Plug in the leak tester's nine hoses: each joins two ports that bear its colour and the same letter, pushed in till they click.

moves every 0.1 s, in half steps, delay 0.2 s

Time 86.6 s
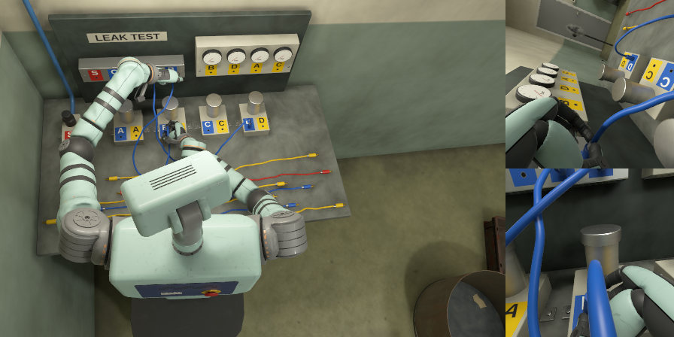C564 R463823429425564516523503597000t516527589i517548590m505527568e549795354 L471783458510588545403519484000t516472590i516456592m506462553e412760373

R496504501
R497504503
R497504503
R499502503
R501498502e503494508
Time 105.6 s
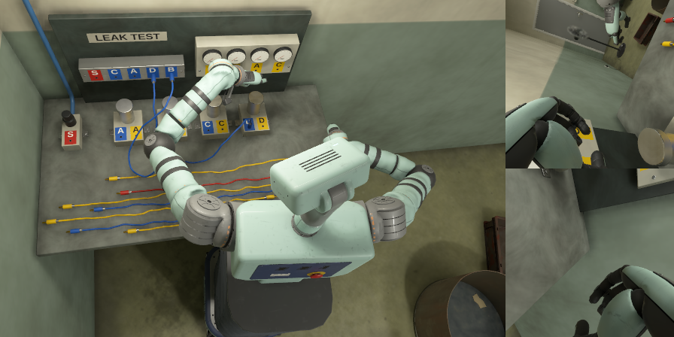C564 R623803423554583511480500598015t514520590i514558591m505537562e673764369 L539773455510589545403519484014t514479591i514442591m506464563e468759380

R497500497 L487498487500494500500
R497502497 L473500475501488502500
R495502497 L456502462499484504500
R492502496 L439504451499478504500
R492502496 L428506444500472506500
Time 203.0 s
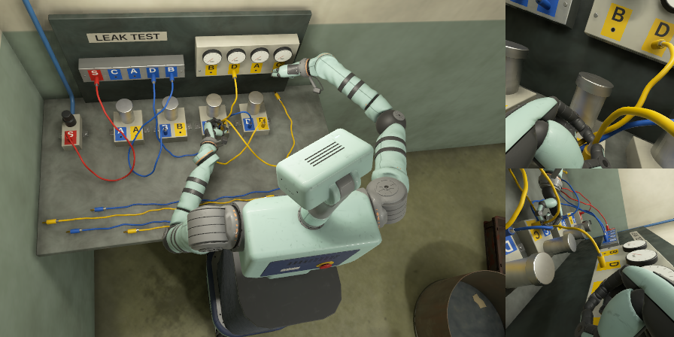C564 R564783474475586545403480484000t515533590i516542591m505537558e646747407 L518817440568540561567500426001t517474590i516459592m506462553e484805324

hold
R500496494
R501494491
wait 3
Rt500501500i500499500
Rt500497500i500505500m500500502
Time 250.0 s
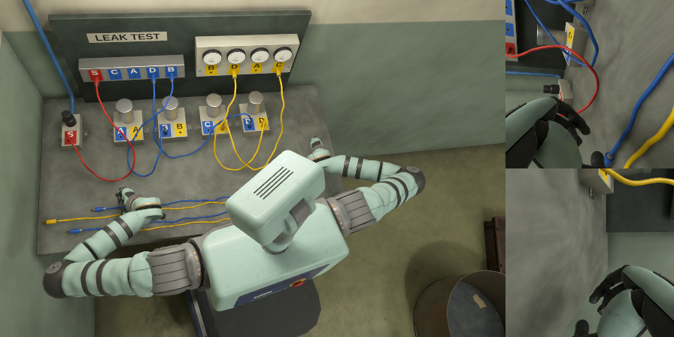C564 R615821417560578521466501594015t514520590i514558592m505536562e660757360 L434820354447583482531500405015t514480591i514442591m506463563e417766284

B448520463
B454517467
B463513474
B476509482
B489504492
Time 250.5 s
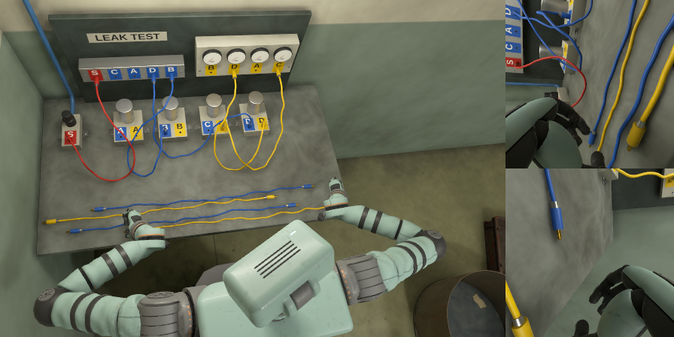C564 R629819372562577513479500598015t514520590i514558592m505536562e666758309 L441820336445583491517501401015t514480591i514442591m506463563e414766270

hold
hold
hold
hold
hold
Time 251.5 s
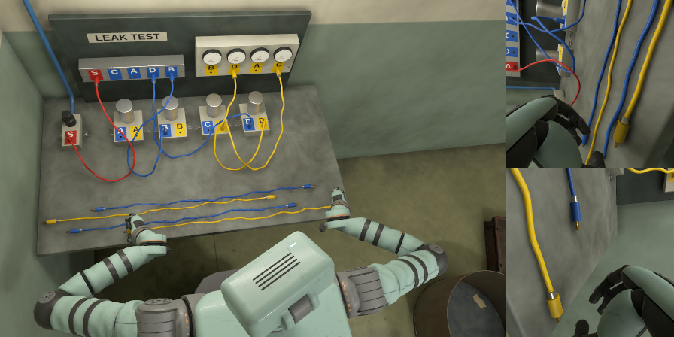C564 R630825368562578511482500598015t514520590i514558592m505536562e665761303 L443825335445583491516500401015t514480591i514442591m506463563e415768269

R501528496 L501528497
R501522496502500499500 L501522497
R499518496 L499518498
R499508498 L499508498
hold
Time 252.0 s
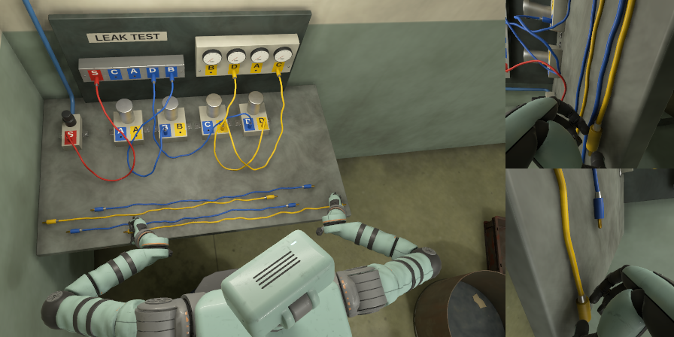C564 R630833368562578512482500598015t514520590i514558592m505536562e664765302 L443833335445583492515500401015t514480591i514442591m506463563e417772269

hold
L499498498
hold
hold
R501498502t501504500i501495500 L499498504t501495500i501505500
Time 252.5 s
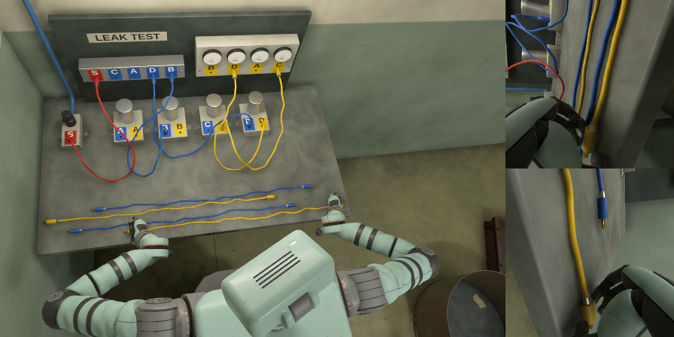C564 R630834368562578512482500598015t514520590i514558592m505536562e663766302 L443834335445583492515500401015t514480591i514442591m506463563e418772269

R501500504498502501500 L499500509499500498500
R501500504t500504500i500495500 Li501505500
R500498500500500500500t500503500i500495500 Li500505500
Ri501495500 Lt500499500
Rt500502500i501495500 L499500498t500498500i501505500
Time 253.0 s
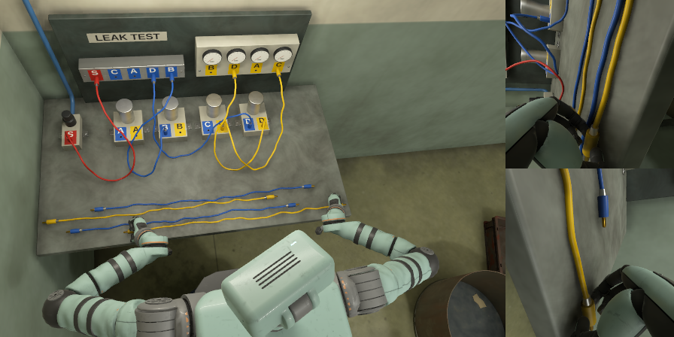C564 R631834369562578511483500598008t515524590i515553592m505536562e663766303 L443834337445583492515500401008t515475591i515446591m506463563e418772270

Ri500499500 Lt500497500i501505500
Rt500506497i501493496m500500499 Lt500501500i500501500
Rt502515492i503486490m500500497 Lt501492496i502509495m500500498
Rt502517490i504483488 Lt502484490i504516489m500500497
Rt502512494i503487492m500500497 Lt503478486i505521485
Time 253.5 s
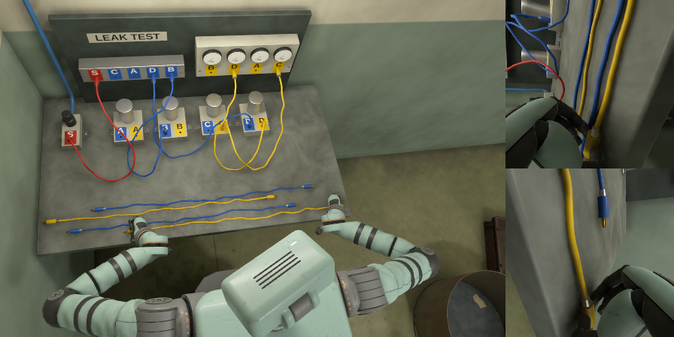C564 R631834368562578511482500598004t515527590i515549591m505536561e663766303 L443834337445583492515500401005t515474591i515450592m506463562e418772270

Rt501509496i502490495m500500497 Lm500500497
Lt503480488m500500497
Rm500500497
Lm499505503
Lm499505503
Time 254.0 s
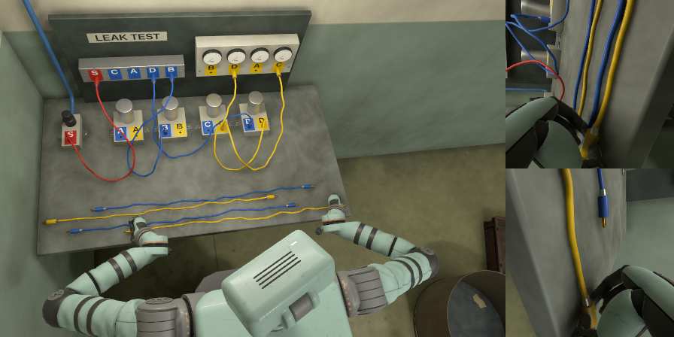C564 R631834368562578511482500598003t515527590i516549591m506536557e663766303 L443834337445583492515500401002t515471590i515450591m506463558e418772270

Rm500500498 Lm499504503
Lm500503504
Lm500503505
Rm500501499 Lm500503505
hold
hold
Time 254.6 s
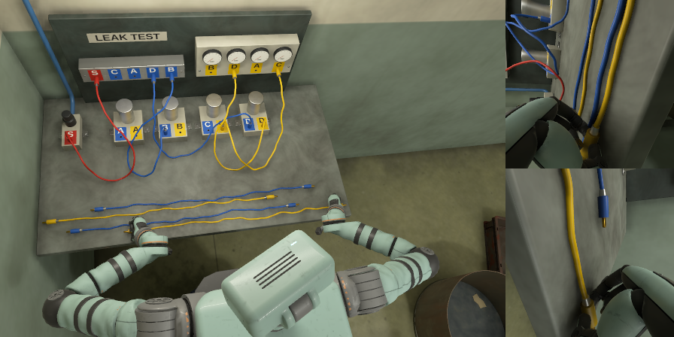C564 R631834368562578511482500598003t515527590i516549591m506536554e663766303 L443834337445583492515500401000t515471590i515450591m505470564e418772270

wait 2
Rm499497505
hold
Rm499497505
Rm500497505
Rm500497505
Rm500497505
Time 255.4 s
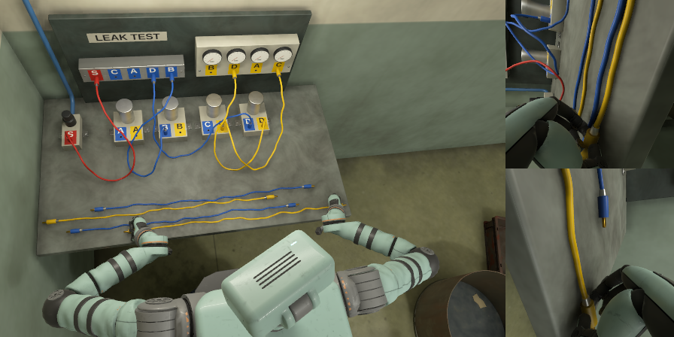C564 R631834368562578511482500598002t515527590i516549591m505534559e663766303 L443834337445583492515500401000t515471590i515450591m505472567e418772270

hold
hold
hold
R499482498 L499482496e495490504
R500466500 L499460498e491482503
R498448501500498500500 L499438504503498495500e485474501
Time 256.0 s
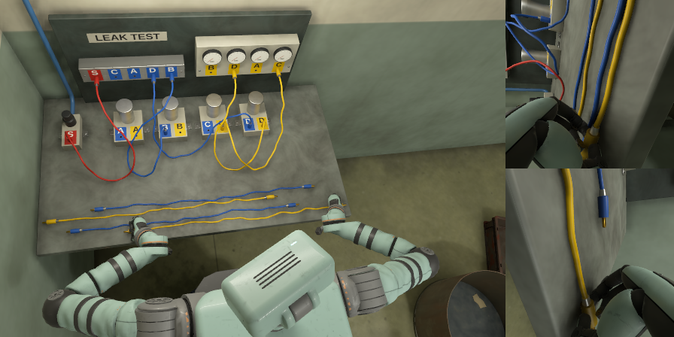C564 R631834368562578511482500598000t515527590i516549591m505530564e663766303 L443834337445583492515500401000t515471590i515450591m505472567e418772270

R492436503500496500500 L501426510507494489500e484470501
R481432513501488502500 L503440522513490483500
R468434524501478504500e510452522 L505466532517488475500
R460446531499472504500e506460523 L503484535519486470500
R457458534500468506500e501470521 L504490537521486470500
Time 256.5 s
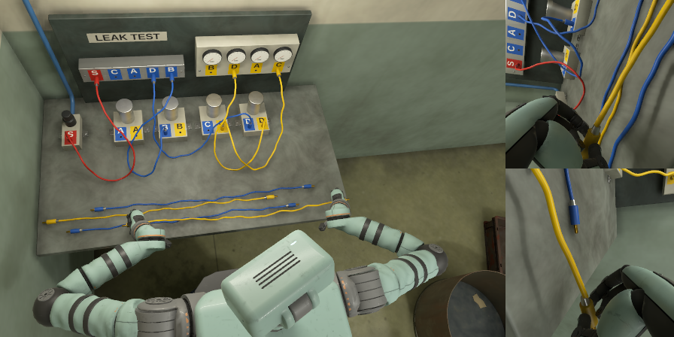C564 R628820370560578514478500597000t515527590i516549591m505530564e666759304 L444820340453588494519504402000t516471590i515451591m505472567e414766271

R457464534502468506500e500474519 L504490537522486471500
R457464534502468506500 L503490535520486472500
R456464532500468506500 L505490534519486470500
R457466534500468506500 L505492534521486470500
R457466534501468508500 L503492535521486470500
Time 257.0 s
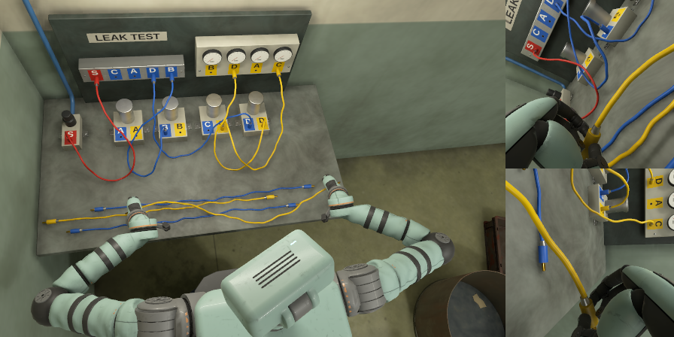C564 R615808381549581532448498585000t515527590i516549591m505530564e666749311 L446817352481598509536515408000t516471590i515451591m505472567e414765270

R457464534501468508500 L503492535519488470500
R457464534502468506500 L505492534520488472500
R457466534502468506500 L505492534522486471500
R459466535500468506500 L505494534521486470500
R459464535501468508500 L505494534519486470500e511520502
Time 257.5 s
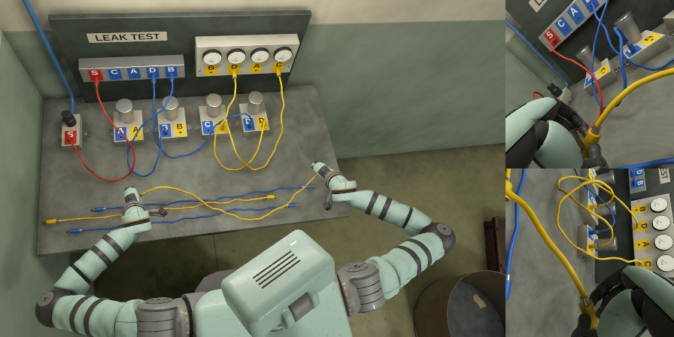C564 R602799391533583545425494566000t515527590i516549591m505530564e664744317 L448816363506596526553519417000t516471590i515451591m505472567e416770270

R457466534501468508500 L505494534520486472500e514522504
R457466534500468506500 L505492534522486471500e518528502
R457464534500468506500 L506492536521486470500
R457466534502468506500 L506494536521486470500
R459466535502468506500 L505494534520486472500
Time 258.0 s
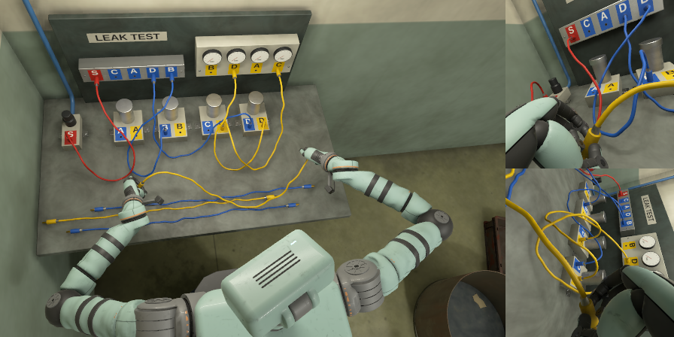C564 R591792401515585551411489543000t515527590i516549591m505530564e661739324 L450814373526586544567517428000t516471590i515451591m505472567e419775270

R459466535500468506500 L506496532520486472500
R457464536500468506500 L507494533521486470500
R458466533502468506500 L505494534519486470500
R463468529502472506500 L506496532519486475500
R468474524501476504500 L507496527518488477500e536528513
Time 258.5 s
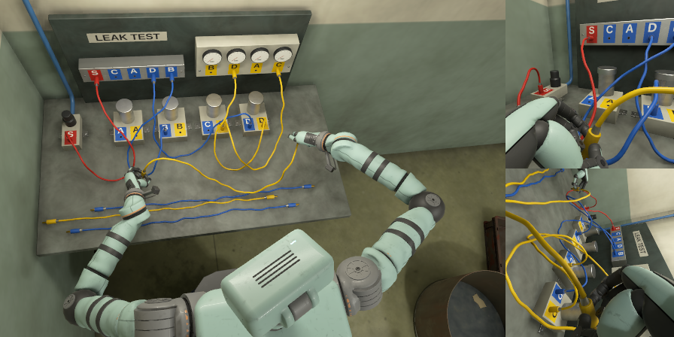C564 R578783411494585553402484515000t515527590i516549591m505530564e653734334 L452813383541566563579509440000t516471590i515451591m505472567e428785272

R476480517501482504500 L505496520513490483500
R484484510501488504500 L504496511509494489500
R492490503 L501496504
L500496500
hold
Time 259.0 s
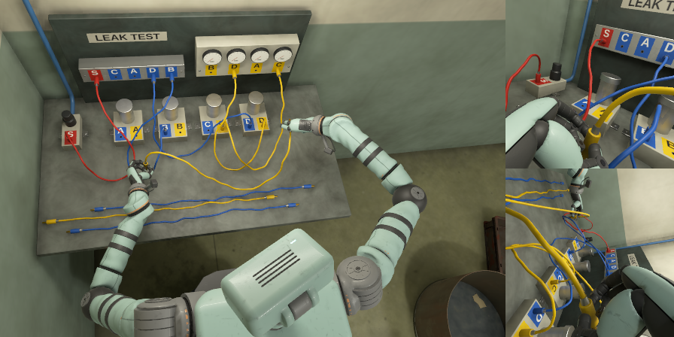C564 R570777418480584551402480495000t515527590i516549591m505530564e645739341 L453812391545549575586500449000t516471590i515451591m505472567e436791274

hold
hold
hold
B504500501
B513500504
B526500508
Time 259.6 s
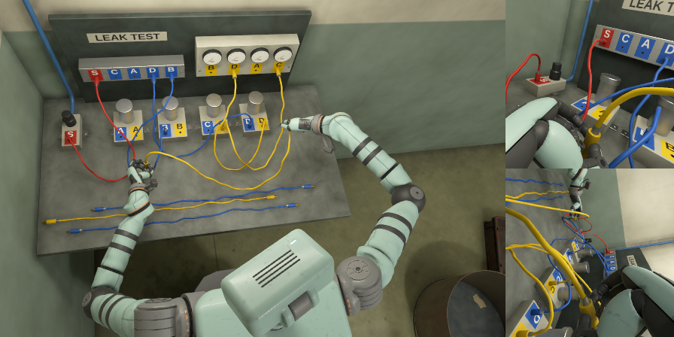C564 R570777418480584551402480494000t515527590i516549591m505530564e645740341 L453812391545548575586500449000t516471590i515451591m505472567e436791274

B539501512
B549501515
B554501517
L499500503499500498500 B555502517
B552502516
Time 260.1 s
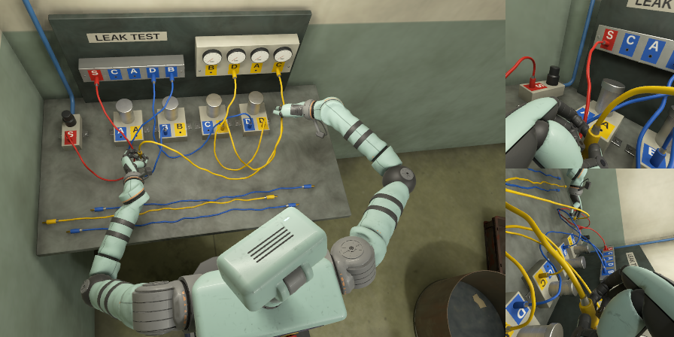C564 R562777434478583551402480491000t515527590i516549591m505530564e638740361 L446811403542548577588500452000t516471590i515451591m505472567e433791287

B546501514
B536501511
B523500507
L502494493
hold
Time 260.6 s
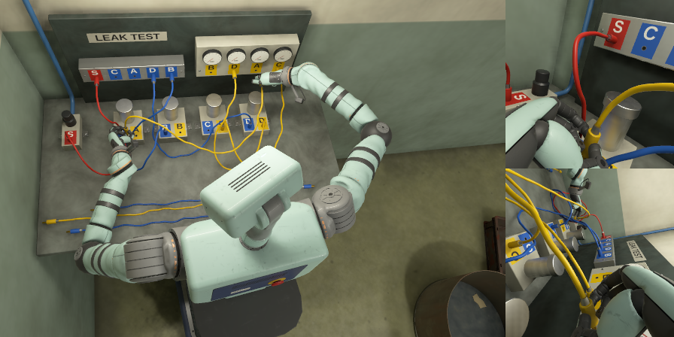C564 R545777462475584549403480486000t515527590i516549591m505530564e628739391 L432812425538548579590499457000t516471590i515451591m505472567e426791305

hold
hold
R496502506
hold
hold
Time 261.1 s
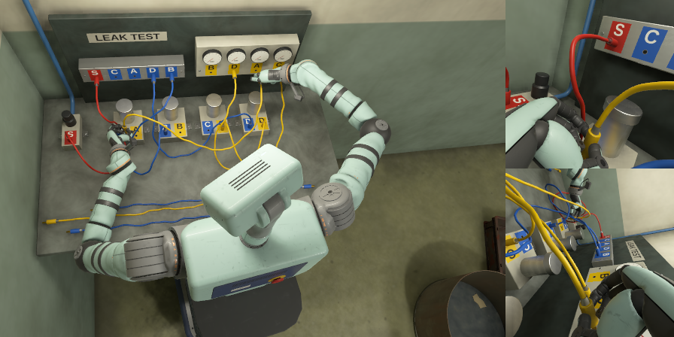C564 R545776462475583549403480485000t515527590i516549591m505530564e627739394 L432811425538547580590500457000t516471590i515451591m505472567e425791307

hold
hold
hold
R499514498 L499496498
R498532501 L497498503
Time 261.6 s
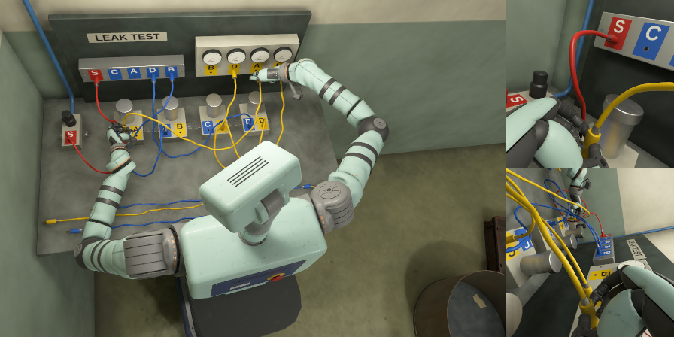C564 R545777464475584549403480485000t515527590i516549591m505530564e627740394 L431812426538548579590500457000t516471590i515451591m505472567e425791307

R496536501500498500500
R497532499 L498496501
R499518498
R501502496502500499500 L499496496501498502500
hold
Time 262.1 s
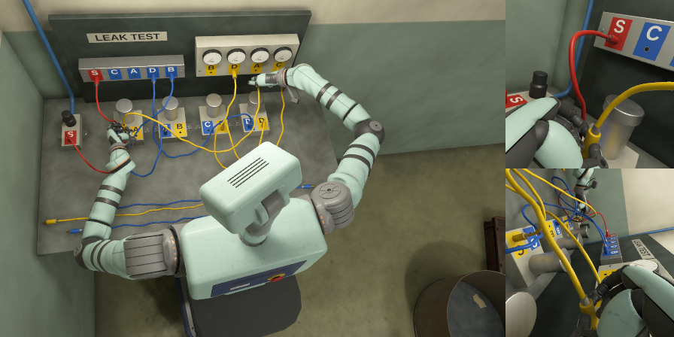C564 R544785464475584548403480484000t515527590i516549591m505530564e625745394 L431812426538548579590499457000t516471590i515451591m505472567e425791308

L499496498500500500500
hold
hold
hold
R501496497
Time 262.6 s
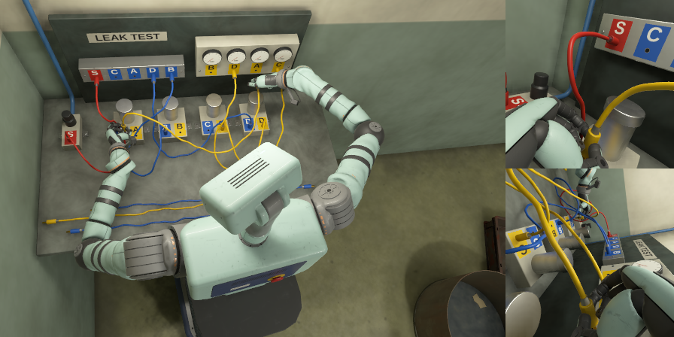C564 R544785464475583549403480484000t515527590i516549591m505530564e625745394 L430812426537548579591500458000t516471590i515451591m505472567e425791308

L501498497
R501492504497500499500 L510502499504502499500
R501486515494500500500 L525506498510502499500
R498486520494500500500 L534512499515502499500
R498488520 L538518500517504501500
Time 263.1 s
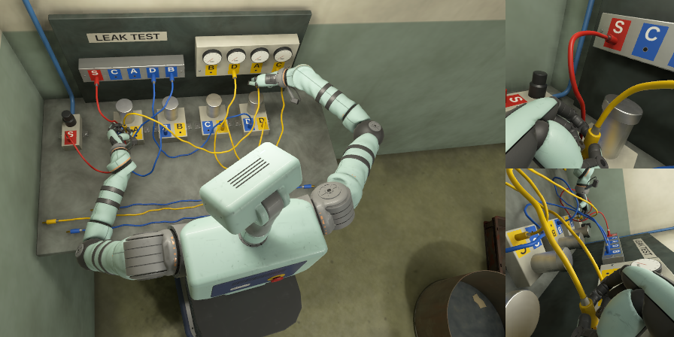C564 R544785465475584548403480484000t515527590i516549591m505530564e625745394 L432812426538546580590501457000t516471590i515451591m505472567e426792308

R498490520 L531520498513504500500
R498494513 L518520496506502500500
R498496511500500500500 L505518496
R497496510 L501516497
R497498505 L499510498
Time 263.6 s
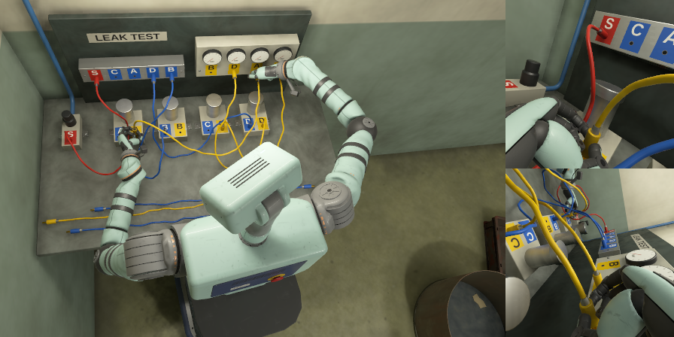C564 R544783470475585546403480485000t515527590i516549591m505530564e620745397 L440818427540538584589505455000t516471590i515451591m505472567e437799306

L499504498
R501496502
hold
hold
hold
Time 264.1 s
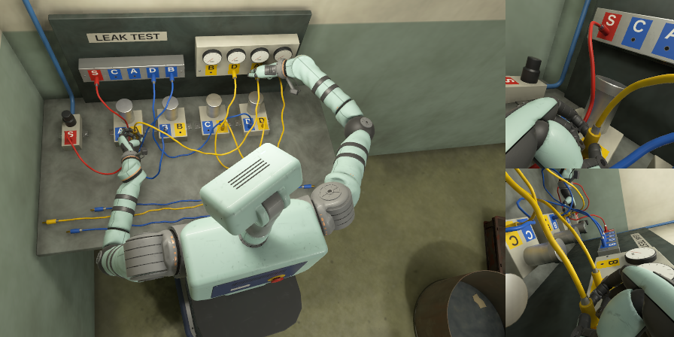C564 R543783471475585546403480485000t515527589i516549591m505530564e618745398 L439819426540538584589505455000t516471589i515451591m505472567e439800306

hold
R501498504504500499500 L502504499501498497500
R501498508506498498500 L500508500501498496500
R500500513506496498500 L498514501500500500500
R499500515505494496500 L497516503502502506500
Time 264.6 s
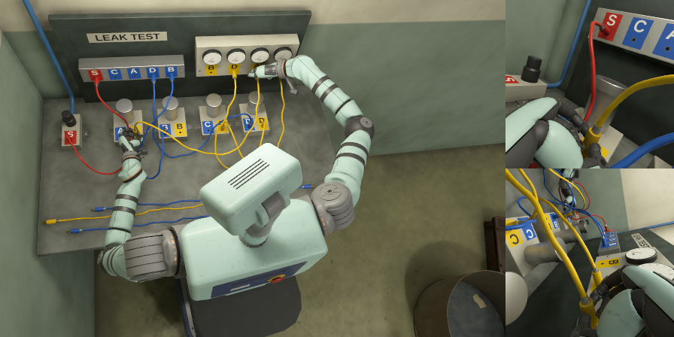C564 R543783472475584547403481483000t516527589i516549591m505530564e618745398 L439820427540536584590505456000t516471589i515450591m505472567e440801306

R498500513503494497500 L497512505
L499508503
L500506500500500500500
hold
hold
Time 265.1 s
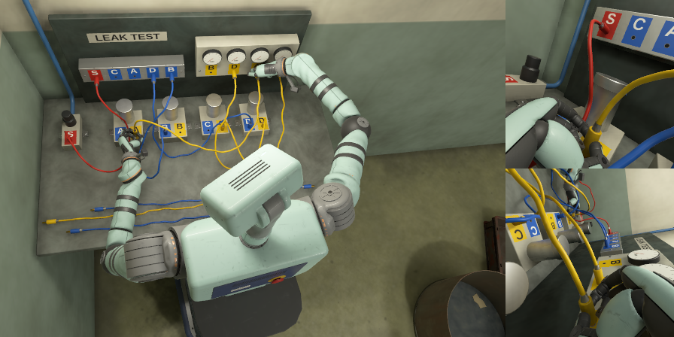C564 R543783473474584549404483479000t516527589i516549591m505530564e615746399 L439821427539537584589508455000t517471589i515451591m505472567e441801307

hold
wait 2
R500498500496504501500t500504498i501495497m500499502 L501500497506500498500t497506502i500498500m500492496
R502496493494506502500t499500500i500499500m500500499 L501494496509502497500t496507502i499492501m501491496e512506492
R504496486496504501500t500499500i500501500m500500499 L499484496503498495500t496507502i499491501m501492497
R504496475498502501500t500498500i500501500 L499474496492496494500t497505501m500494499
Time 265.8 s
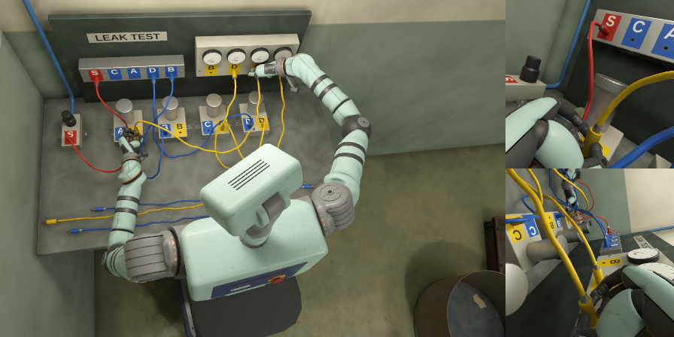C564 R543783473475584548403481482000t516527589i516550592m505530565e616746399 L439821427540533585589509455005t516475590i515448591m505466563e443802306

R506496468499502503500t501498499i500502499 L498470494485496494500t499500500i500499500m500495499e449474507
R506494468t501497500 L497472492484496495500t501498500i500502500m500499500
R504496480t500498500i500502499 L500482494489498498500t501498499m500502501
Rt499500501i499503500m500503500 Li500502500m500503501
Rm500504500 L498498501499500498500
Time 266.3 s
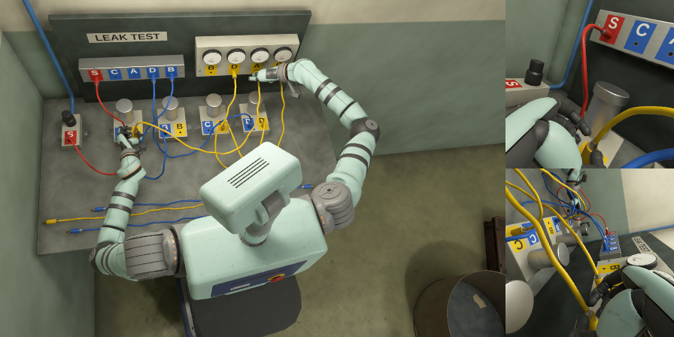C564 R545783467475584547403480484005t516523589i516552591m505530564e623745396 L439815426539541583591500457012t514477591i514444592m505461562e434797306

Rt499501501m501504500 Lm500501500
Rm501503499
Rt499500500m500503499
Rt499500500m500502499
R501496496e499492503
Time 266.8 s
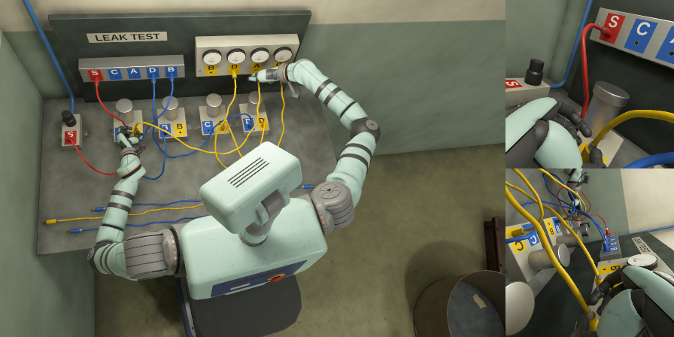C564 R545783467475585547403480484008t515524590i515555591m505535563e622745396 L439816426539541583591499458010t514476590i515446592m505463563e433797307

hold
hold
R499498496 Li500499499
hold
hold
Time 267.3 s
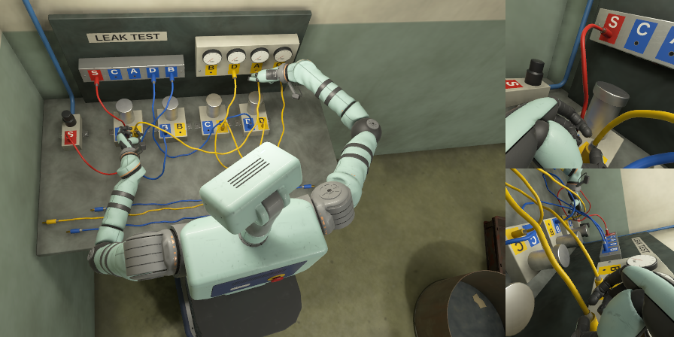C564 R545783467475585547403480484009t514524590i515555591m505536562e623744396 L439816426539541583591499458010t514476590i515446591m505463563e433797307

R501498497500502500500t500505500i500495500 L502496499t500495501i500504501
R499498498 L503494501501500502500i500504501
Lt501496500i501504501
Ri500495500 Li501505500
Lt501499499i501505500
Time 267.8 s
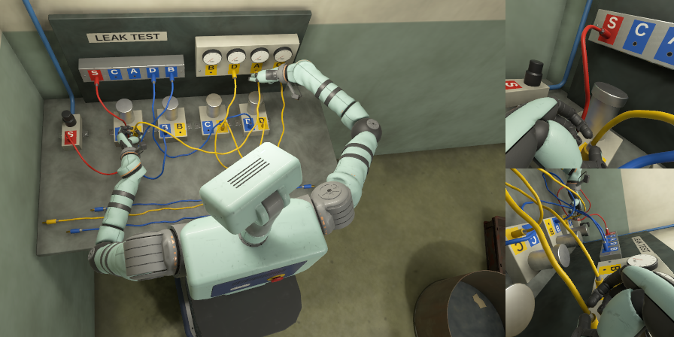C564 R544783467475585547403480485003t515528590i515551591m505536562e623744396 L439815426539541583591500458004t514472591i515449592m505463563e434797307

Rt500501500i501495500 Lt500504500i500505500
Rt500503500i501495500 Li500505500
Rt500498500i500497500 Lt500499499i500502499
Rt500503498i500496497m500500499 Lt501493497i501504497m500500498
Rt501507497i501493496m500500497 Lt501490496i501506495m500500497
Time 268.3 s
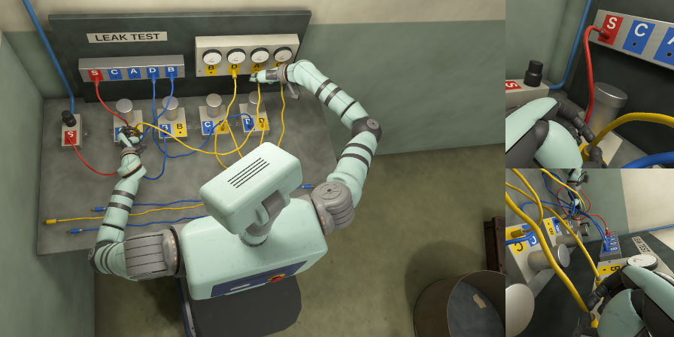C564 R544783467475585547403480485000t515529591i516546592m505536562e623744396 L439815426539541583591500458003t515475591i516456592m505463562e434797307

Rt501509496i502492495 Lt501493498i501504498
Rt501509496m500500497 Lm500500497
Rt501509496m500500497
R499498498i499492495 Lt500493497i501505497m500500497
Rt500509496m500500497 L499498498
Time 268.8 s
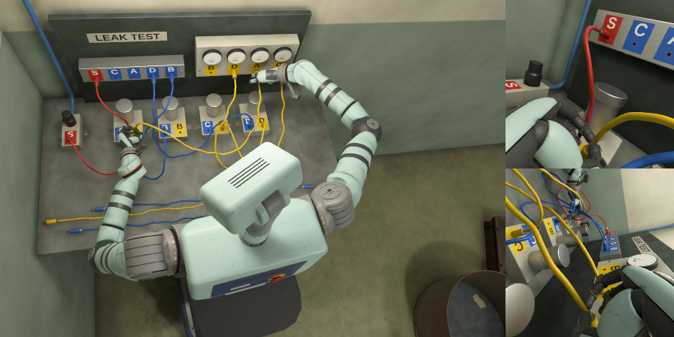C564 R545783467475585547403480485000t515530590i519544592m505536558e623744396 L439815426539541583591500458000t515472590i516456591m506463558e434797307

R499496498
Rt500508497i499493496m500500497 Lm500500498
Rt500506497i499494496
R498496501t501509496i501492495m500501498
R497492503t501510495i502491494 L496502499m500500498
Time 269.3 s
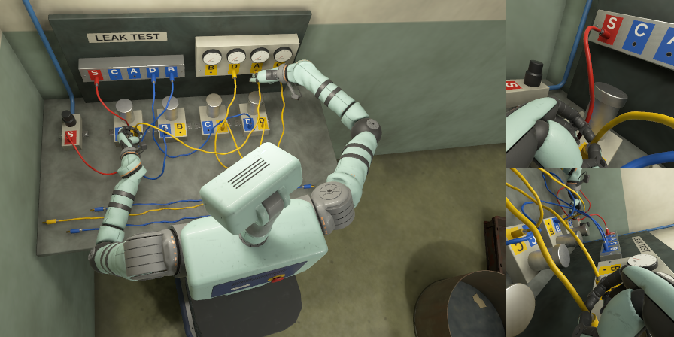C564 R545783467475585547403480485000t514530590i516545592m505536554e623744396 L439815426539541583591500458000t515471590i516456591m506463555e434797307

R497492510t501511494i502489493m500501499 L494506500
R495498516t502513493i503488492 L495514504i500506497m500499498
R493502523t501514493i502487492 L496520508t501491497i501507496
R493504530 L495526510t501490496i502509495
R493504536 L494530513t500489496i502510494
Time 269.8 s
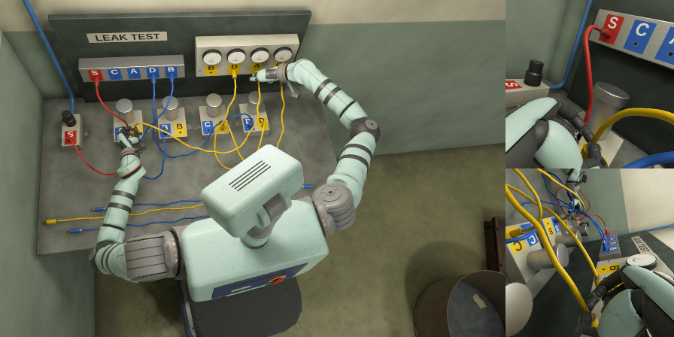C564 R544783468475585547403480484000t515530590i516545591m505537553e620745397 L439816426539540583590501457000t516471589i516455591m506462553e434797308

R491506541t501514494 L492534515t499488495i502511493
R492508539 L492532515t499487494i502512492
hold
R494504527 L495524510
R498500518 L496514506
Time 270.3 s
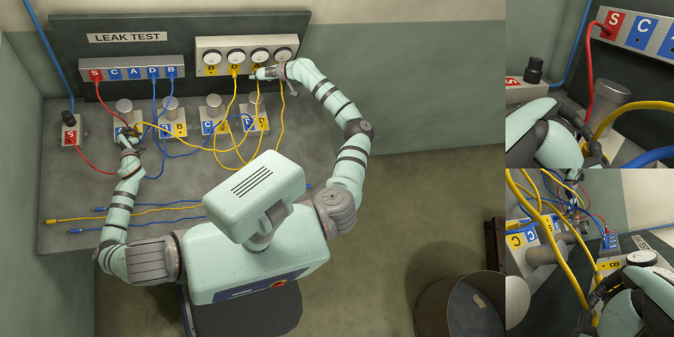C564 R544783470475584548403480484000t516530589i516545591m505537553e616746398 L438818427539540583590501457000t518471589i517456590m506462553e436798310

R498496507 L498506501
R500494500 L499498496
R499494498 L499496496
hold
L499498498
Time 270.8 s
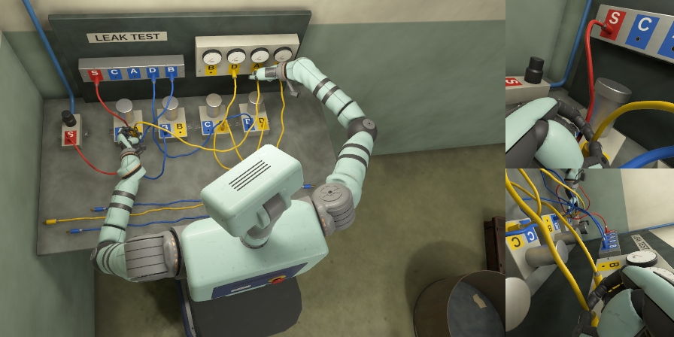C564 R544783469475584547403480485000t515530590i516545592m505537553e620745397 L438817427539541583591500458000t517471589i517455591m506462553e435798307

hold
Lt499489495i501511493
Rt501513493 Lt499491496i501509495
R500496500t500508496i501493495m500500502 Lt498495498i500504497m500501502
R501494497t499499499i499504498m500499506 L499496496t497503500i499494499m500502506
R504482492t499492501i498512500 L492490484t497508501i498488500m500500507e483494487
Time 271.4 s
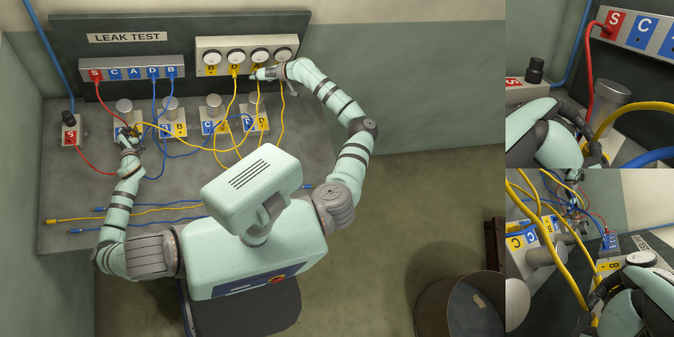C564 R544783469475585547403480485000t515530590i516545592m505537553e620745397 L438817426539541583591500458000t517471590i516455592m506462553e435798307

R507470483t499490501i499513500 L485480469t498509501i498487500m500499506
R512462460m500500502 L480462452i498489500m500500505
R518460441500502500500i500504500m500500504 L476448441499502503500i499492500
R526472428499508498500t500499500e559454463 L486440441493506511500t500501500
R537488422499518496500 L500438451488512521500
